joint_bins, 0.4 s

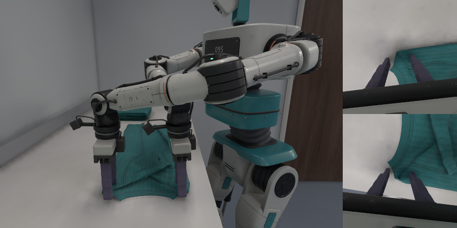R joints 80 -16 -103 68 -92 79 104, 359 151 22, -6 -2 -100, -31 -95 3, 57. L joints 80 16 -98 65 87 -74 -148, 556 84 23, 2 -5 -100, -31 -95 4, 57. Torso joints 381. Base. Camera 608 671 399, -37 -89 -26, -92 38 1

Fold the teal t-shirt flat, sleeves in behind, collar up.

125 127 126 125 126 126 127 114 125 127 128 125 127 130 127 114 128 128 128 128
